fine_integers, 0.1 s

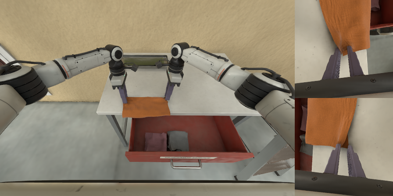R 554 -114 822, -17 9 -98, 99 0 -17, 18. L 531 125 821, -20 -6 -98, -98 1 19, 18. Base. Head 0 52. Camera 145 0 1328, 62 0 -79, 0 -100 0
55393,-11429,82231,-20982,-20862,802,1848,53086,12549,82101,20846,-20940,-1397,1849,0,0,0,15,9067

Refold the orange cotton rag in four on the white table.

56023,-11321,82102,-21248,-21115,521,1834,53682,12701,82114,21135,-21241,-939,1849,-6,4,-1,16,9085
